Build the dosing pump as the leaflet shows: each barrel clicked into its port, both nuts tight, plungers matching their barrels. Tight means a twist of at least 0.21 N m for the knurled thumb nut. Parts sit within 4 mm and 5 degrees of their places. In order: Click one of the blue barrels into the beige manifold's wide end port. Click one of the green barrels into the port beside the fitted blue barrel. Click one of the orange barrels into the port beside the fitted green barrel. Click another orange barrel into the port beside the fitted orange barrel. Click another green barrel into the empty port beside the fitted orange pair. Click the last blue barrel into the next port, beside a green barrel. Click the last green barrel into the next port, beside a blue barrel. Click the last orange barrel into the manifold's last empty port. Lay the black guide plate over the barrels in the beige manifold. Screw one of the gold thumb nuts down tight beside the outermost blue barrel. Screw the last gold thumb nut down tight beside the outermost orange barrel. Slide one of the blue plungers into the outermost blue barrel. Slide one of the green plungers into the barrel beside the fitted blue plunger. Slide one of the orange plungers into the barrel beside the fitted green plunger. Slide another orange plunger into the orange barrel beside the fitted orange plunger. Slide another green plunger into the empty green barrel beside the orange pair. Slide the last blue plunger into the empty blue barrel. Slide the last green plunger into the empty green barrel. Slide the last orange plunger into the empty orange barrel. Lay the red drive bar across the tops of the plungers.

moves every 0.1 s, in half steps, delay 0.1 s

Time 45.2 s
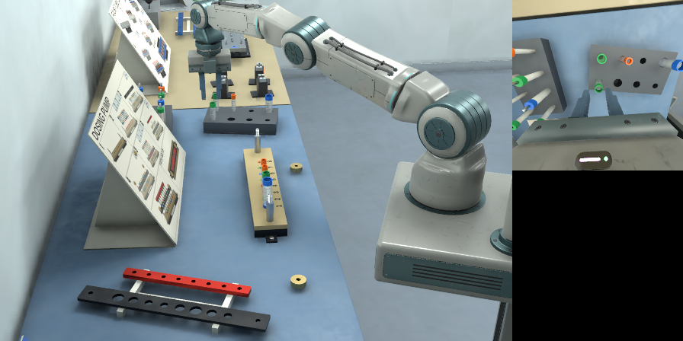C529 R468690694500600500600500507029e527631629

R503534503
R501544501
R500540500
R500530500
R501516501
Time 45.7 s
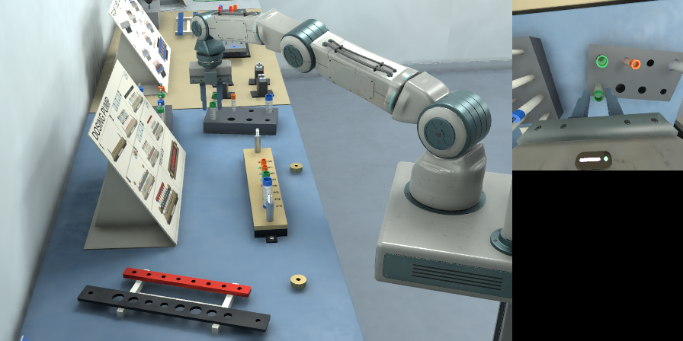C529 R468699694500600500600500507029e527633629

R501506501
hold
R500500500500500500471
hold
hold
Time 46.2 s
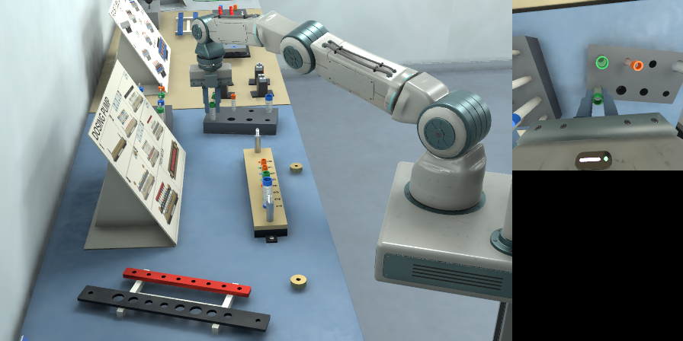C529 R468700694500600500600500507016e527634629

hold
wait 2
R500482500
R499458499
R502428496
R505410490
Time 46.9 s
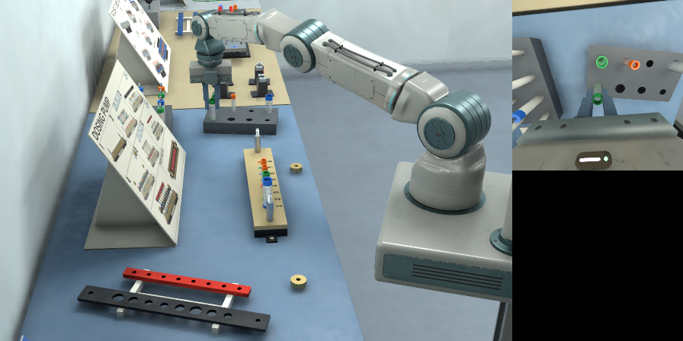C529 R468696694499600500600501507016e527632629

R512420475
R518444458
R523458446
R529470429e512392428
R537482411
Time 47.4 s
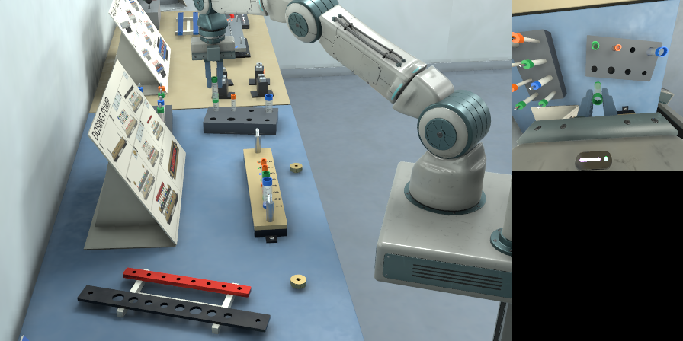C529 R471678686499600500600501507016e530610620

R540488399
R542490398
R543490400
R542490398
R540490397
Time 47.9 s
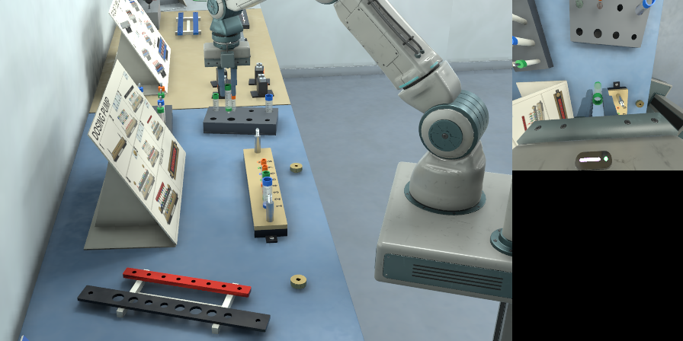C529 R481675660499600501600500508016e537585600

R540492397500502500500
R540494397
R542498398
R539504398
R539510398
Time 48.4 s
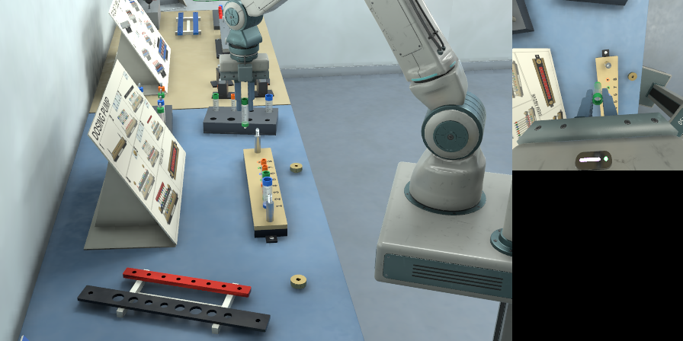C529 R492673632499600501600501507016e551570583

R536524404
R533538415
R523544446
R512542475e483506491
R503530492
